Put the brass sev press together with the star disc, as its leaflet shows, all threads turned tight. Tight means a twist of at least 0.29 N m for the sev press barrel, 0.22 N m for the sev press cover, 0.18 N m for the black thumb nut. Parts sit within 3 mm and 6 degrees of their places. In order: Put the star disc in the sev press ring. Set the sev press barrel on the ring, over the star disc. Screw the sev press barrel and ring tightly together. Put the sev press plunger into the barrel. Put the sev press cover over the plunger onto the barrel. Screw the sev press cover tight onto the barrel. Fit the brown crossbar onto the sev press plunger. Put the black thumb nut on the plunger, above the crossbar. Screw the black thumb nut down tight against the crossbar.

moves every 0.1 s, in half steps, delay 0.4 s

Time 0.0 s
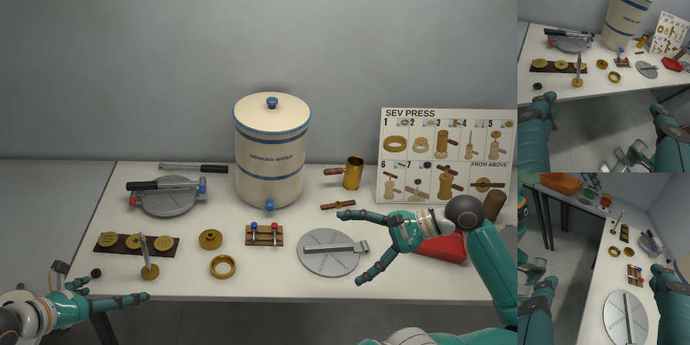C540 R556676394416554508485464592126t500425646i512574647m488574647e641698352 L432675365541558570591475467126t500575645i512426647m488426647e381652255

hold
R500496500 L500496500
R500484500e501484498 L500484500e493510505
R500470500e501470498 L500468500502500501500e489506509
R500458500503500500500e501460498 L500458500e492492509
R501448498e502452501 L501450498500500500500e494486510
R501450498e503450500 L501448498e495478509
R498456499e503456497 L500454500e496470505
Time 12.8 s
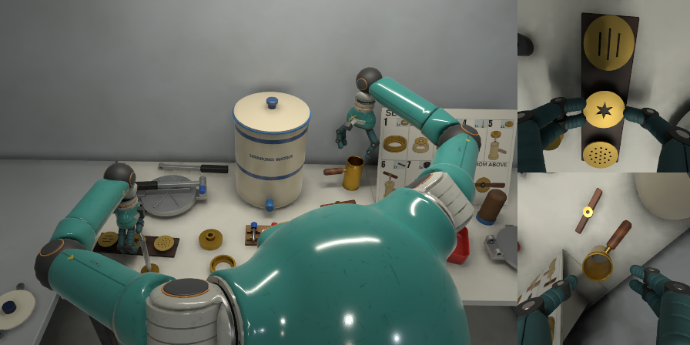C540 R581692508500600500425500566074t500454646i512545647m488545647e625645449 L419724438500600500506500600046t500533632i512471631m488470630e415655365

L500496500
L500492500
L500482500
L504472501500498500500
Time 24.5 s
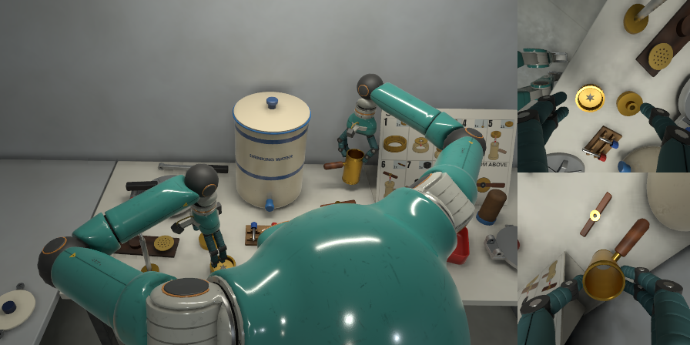C540 R580694503498600498417500556047t500467645i512531646m488531646e628646447 L470701420497599514446487583101t500560646i512442647m488443646e415654364

R421434426492418522500e481460516 L419442501527500505500t500499500m500502500
R418440424494422522500e474470517 L431450501523500504500t500494500i500505500m500503500
R412448421496426523500e463482521 L448462502519500503500t500498500i500501500m500500501
R407456422499428523500e456486523 L466474502513500503500t500498500i500499500m500498500
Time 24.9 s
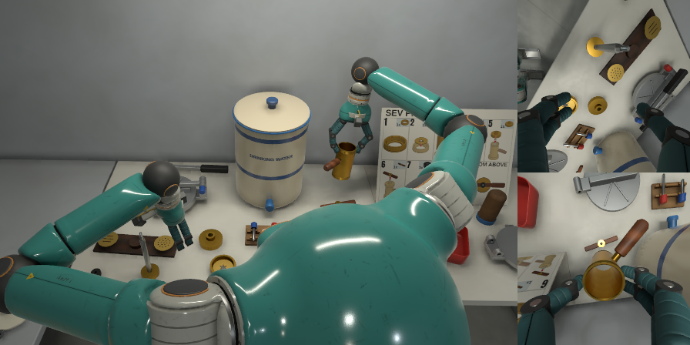C540 R568680491491599486400491498047t500467645i512531646m488531646e626637450 L450686420494593536447466578093t500557646i512446646m488447647e403644345

R404472422501430520500e444494528 L483492501
R402482420506432518500e431508530 L494498500
R398494419508434518500e418520530
R397504421511436515500e411510526
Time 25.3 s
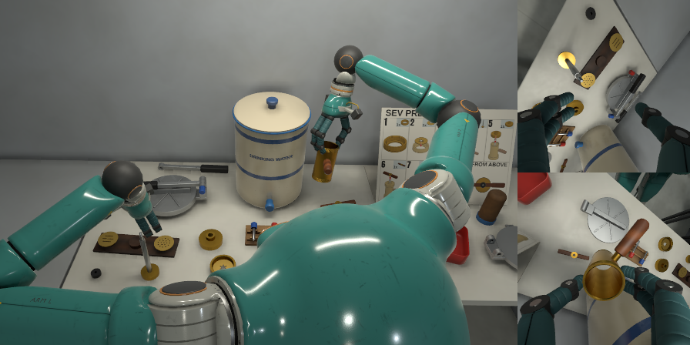C540 R550666474487596475422474443047t500467645i512531646m488531646e620630453 L434674421490585553448451570086t500554646i512450647m488450647e399637329

R397518424514436512500e404502522
R400530426515438510500e396508516
R401542428518442507500e389522509
R404550430519444506500e384524500
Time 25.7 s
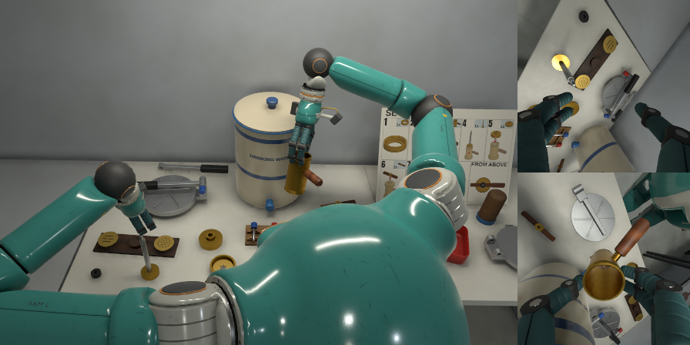C540 R529663456488595472466469411047t500467645i512531646m488531646e605631460 L432673421490583554449449569089t500553646i512448647m488448647e399636327

R409558431520444501500e383524488
R412562434521444500500e384520479
R419562441521450500500
R433560450518458497500
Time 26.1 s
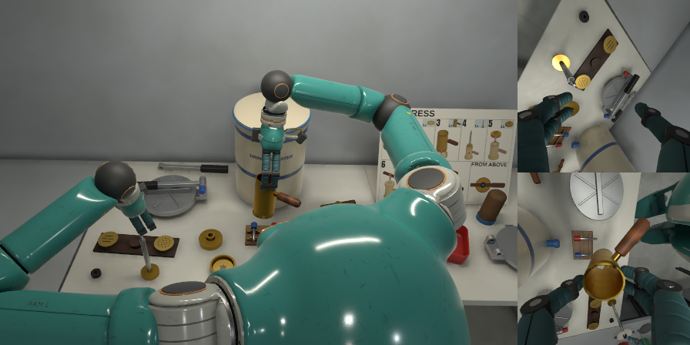C540 R507670439493597479513480403047t500467645i512531646m488531646e581634463 L432673421490583554448449569089t500553646i512448647m488448647e399636327

R452544464513468498500
R470528477508480499500
R488512490506490500500
hold
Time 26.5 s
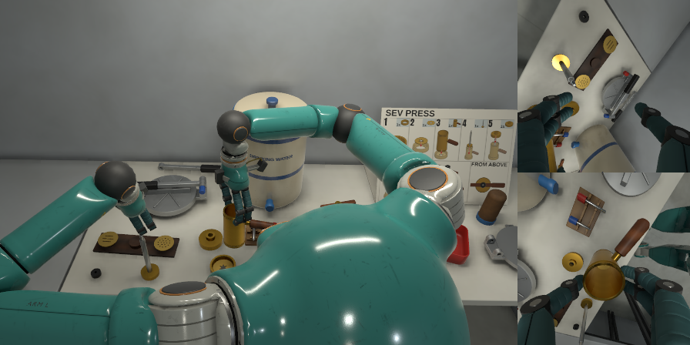C540 R488684424499600493552494415047t500467645i512531646m488531646e556638458 L432673421490583554448449569089t500553646i512448647m488448647e399636327

R500496500
hold
hold
hold
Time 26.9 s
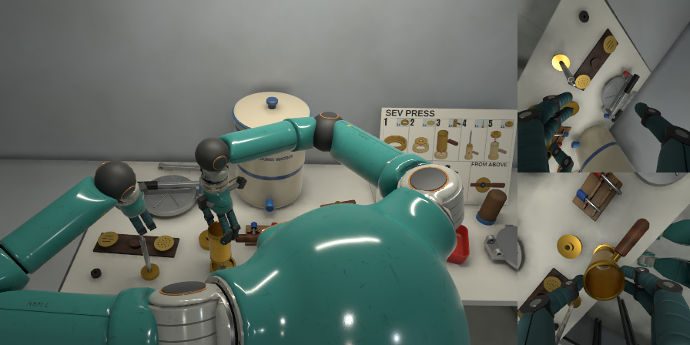C540 R481691419501600500567499425047t500467645i512531646m488531646e545640454 L432673421490583554449449569089t500553646i512448647m488448647e399636327

hold
R500502500500494500500
R501508498500488500500
R503516497498480499500
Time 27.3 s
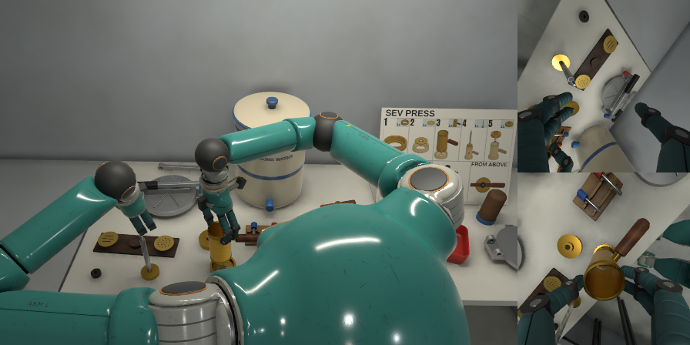C540 R481691419501600500567500425047t500467645i512531646m488531646e545640453 L432673421490583554448449569089t500553646i512448647m488448647e399636327

R501520496498474499500
R500522497500476500500
R500522497500480500500
R501520498500488500500
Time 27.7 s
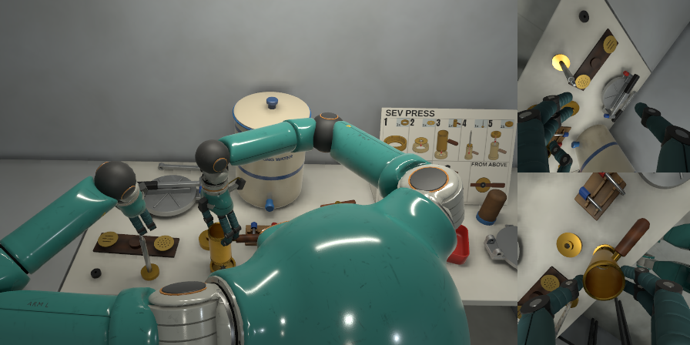C540 R481693418501600500571499430047t500467645i512531646m488531646e545641453 L432673421490583554448449569089t500553646i512448647m488448647e399636327

R501518498
R500514500500498500500
R500512500
R500508500
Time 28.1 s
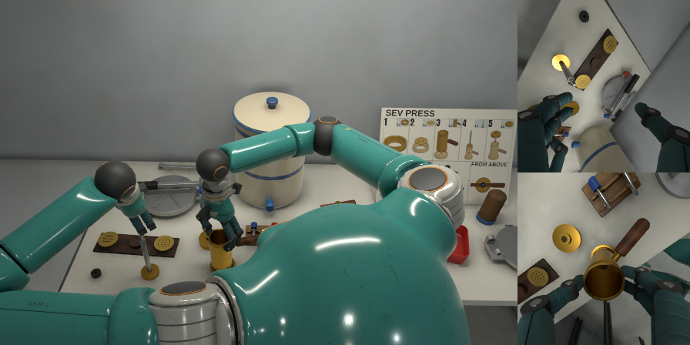C540 R481698418501600500582499443047t500467645i512531646m488531646e546643453 L432673421490583554448449569089t500553646i512448647m488448647e399636327

R498508499
hold
hold
R501506498500516500500
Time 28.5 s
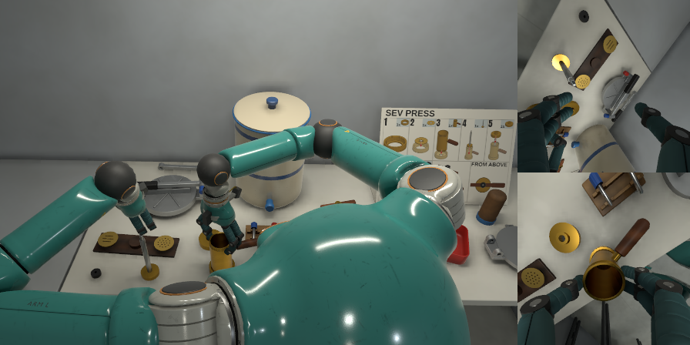C540 R481701418501600500583499444047t500467645i512531646m488531646e546645453 L432673421490583554449449569089t500553646i512448647m488448647e399636327

R501506498500536500500
R501506498500556500500
R501506498502576501500
R501506498502592501500
R501506498500602500500
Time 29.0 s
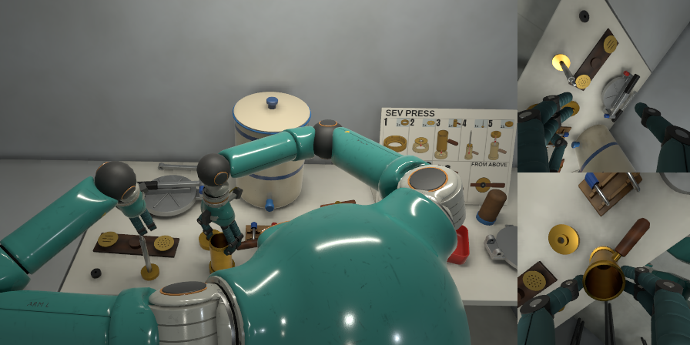C540 R481701418501600500578499437046t500467645i512531646m488531646e546645453 L432674421490583554448449569089t500553646i512448647m488448647e399636327

R501506498500606500500
R503506497500608500500
R503506497502608501500
R503506497502606501500e504514498
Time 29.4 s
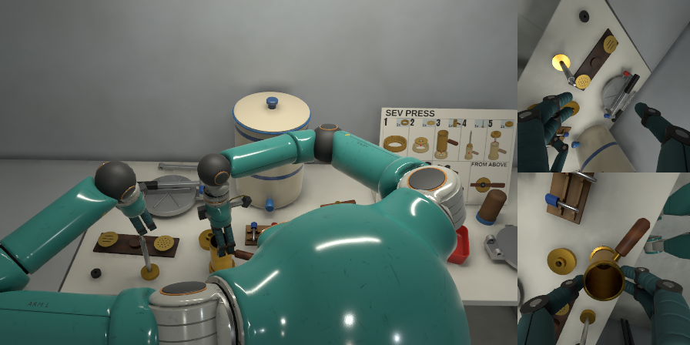C540 R481701418501600499529499404046t500467645i512531646m488531646e546648452 L432673421490583554448449569089t500553646i512448647m488448647e399636327

R501506498500606500500e502494504
R501506498500606500500
R501506498500608500500
R500506497500608500500e501504498
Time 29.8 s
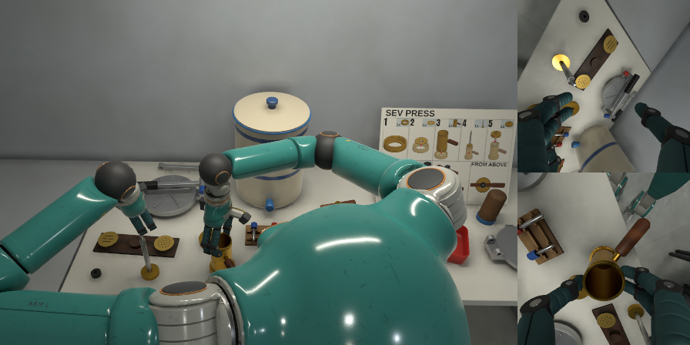C540 R481701418500600499452499412046t500467645i512531646m488531646e547653451 L432673421490583554449449569089t500553646i512448647m488448647e399636327

R500506497500608500500e500492503
R500506497500606500500 L500500500
R500506497500606500500t500533488i500473491m500473491e501512496
R500506497502608501500e500496500
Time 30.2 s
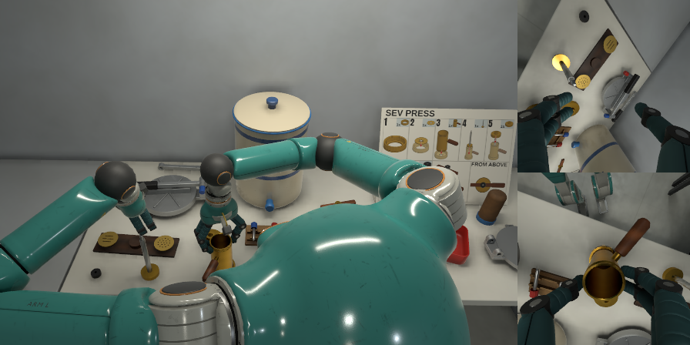C540 R482701418499600499404499473046t500467645i512531646m488531646e548654452 L432673421490583554448449569089t500553646i512448647m488448647e399636327

R500506497502608501500
R498506499499606502500e499498502
R498506499499606502500e497492503
R498506499502608501500
